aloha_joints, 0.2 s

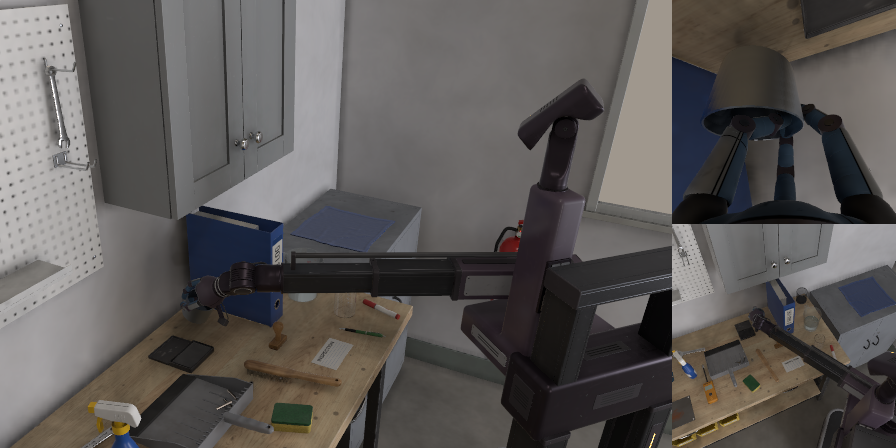R joints -74 196 216 -40 -49 5, 448 940 112, 65 50 -58, -13 82 56, 5, tips 0 1 142, 12 11 150, -11 10 150. Torso joints 675. Camera -1042 1122 1063, 83 -35 -43, -37 -93 5
[-1.286, 0.196, 0.216, -0.693, -0.854, 0.080, 0.03, 0.000, 0.001, 0.142, 0.012, 0.011, 0.150, -0.011, 0.010, 0.150, 0.675]

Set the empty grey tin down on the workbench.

[-1.235, 0.218, 0.237, -0.434, -1.012, -0.208, 0.00, 0.000, 0.014, 0.132, 0.002, -0.002, 0.144, -0.001, -0.002, 0.144, 0.675]
